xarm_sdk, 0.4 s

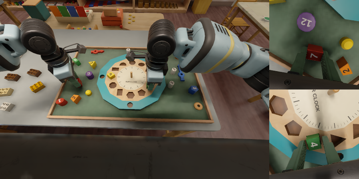R 460 -59 48, 1 1 -100, 100 -1 1, 35. L 469 266 42, 0 0 -100, -91 -42 0, 30. Base. Head 1 60. Camera 214 2 420, 50 1 -87, 2 -100 0
right.set_servo_cartesian([460.0, -58.9, 48.3, 179.4, -0.4, 89.7])
right.set_gripper_position(269)
left.set_servo_cartesian([469.0, 265.8, 41.8, 179.9, 0.1, -65.3])
left.set_gripper_position(230)
base.move(0.0, 0.0, 0.0)
head.move(1.4, 60.0)

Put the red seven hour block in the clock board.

right.set_servo_cartesian([473.7, -66.0, 68.5, 179.4, -0.4, 90.6])
right.set_gripper_position(315)
left.set_servo_cartesian([465.4, 250.3, 67.1, 179.9, 0.1, -67.0])
left.set_gripper_position(184)
base.move(-0.1, 0.0, 0.0)
